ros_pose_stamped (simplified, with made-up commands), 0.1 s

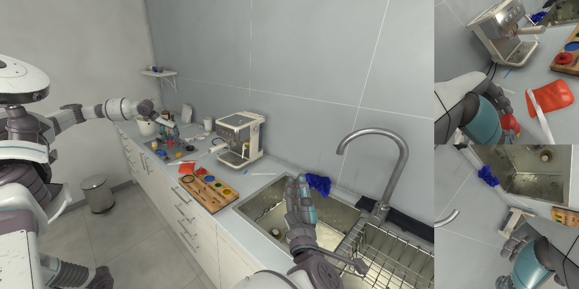R 682 -590 325, 52 48 70, 47 53 -71, 36, tips 21 30 153, 34 86 155, 9 86 155. L 695 308 155, -2 1 -100, -89 46 2, 27, tips 22 -33 153, 33 -81 154, 8 -80 154. Base. Camera 217 -811 696, 55 71 -45, 77 -63 -5
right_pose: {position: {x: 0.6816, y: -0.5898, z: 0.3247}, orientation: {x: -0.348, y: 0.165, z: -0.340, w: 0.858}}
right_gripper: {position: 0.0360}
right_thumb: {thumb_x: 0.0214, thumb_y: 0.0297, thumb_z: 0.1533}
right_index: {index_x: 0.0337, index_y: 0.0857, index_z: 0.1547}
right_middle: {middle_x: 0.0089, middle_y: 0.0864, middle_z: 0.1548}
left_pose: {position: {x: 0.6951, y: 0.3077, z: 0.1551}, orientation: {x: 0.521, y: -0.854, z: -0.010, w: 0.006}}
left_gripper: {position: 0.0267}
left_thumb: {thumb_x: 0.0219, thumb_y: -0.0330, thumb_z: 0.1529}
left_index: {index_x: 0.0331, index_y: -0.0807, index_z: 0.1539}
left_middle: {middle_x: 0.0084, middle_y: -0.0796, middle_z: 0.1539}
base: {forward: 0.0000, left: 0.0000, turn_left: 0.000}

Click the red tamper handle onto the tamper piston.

right_pose: {position: {x: 0.6820, y: -0.5898, z: 0.3248}, orientation: {x: -0.348, y: 0.165, z: -0.340, w: 0.858}}
right_thumb: {thumb_x: 0.0213, thumb_y: 0.0296, thumb_z: 0.1533}
right_middle: {middle_x: 0.0090, middle_y: 0.0863, middle_z: 0.1547}
left_pose: {position: {x: 0.7026, y: 0.2337, z: 0.1611}, orientation: {x: 0.440, y: -0.898, z: -0.008, w: 0.009}}
left_gripper: {position: 0.0117}
left_thumb: {thumb_x: 0.0237, thumb_y: -0.0513, thumb_z: 0.1481}
left_index: {index_x: 0.0318, index_y: -0.0714, index_z: 0.1513}
left_middle: {middle_x: 0.0082, middle_y: -0.0709, middle_z: 0.1509}
base: {forward: -0.0001, left: 0.0001, turn_left: 0.000}
